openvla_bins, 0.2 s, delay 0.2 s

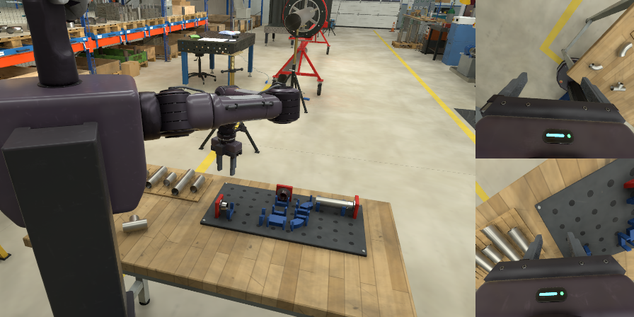R -44 42 1269, -2 90 44, 80 28 -52, 50. L -792 -69 1002, -3 90 44, 95 -12 30, 110. Base. Camera 713, 3 -90 -44

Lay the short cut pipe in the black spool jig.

95 134 141 129 105 118 117 127 128 128 128 128 128 255 128 128 128
